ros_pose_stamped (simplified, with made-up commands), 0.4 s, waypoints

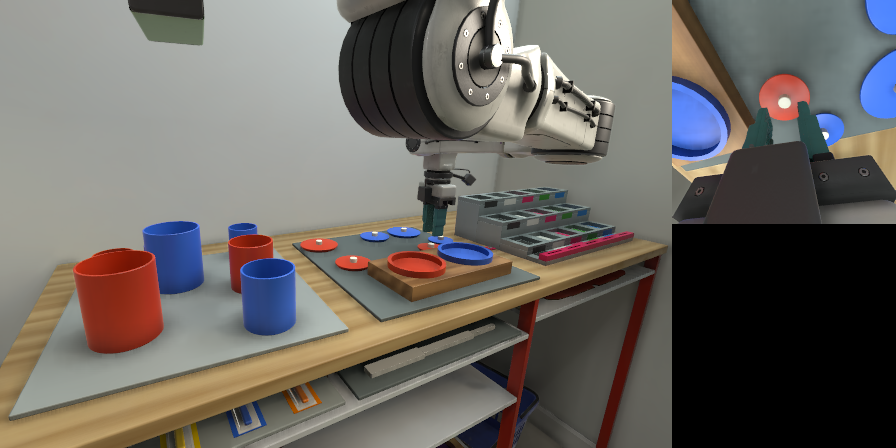R 790 -372 65, 0 1 -100, 100 1 0, 32. Base. Camera 58 180 316, 90 -34 -26, -35 -94 2
pose: {position: {x: 0.7899, y: -0.3723, z: 0.0655}, orientation: {x: -0.705, y: -0.709, z: -0.002, w: 0.002}}
gripper: {position: 0.0317}
base: {forward: 0.0000, left: 0.0000, turn_left: 0.000}

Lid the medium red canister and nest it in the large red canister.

pose: {position: {x: 0.7902, y: -0.3704, z: 0.0401}, orientation: {x: -0.706, y: -0.709, z: -0.002, w: 0.000}}
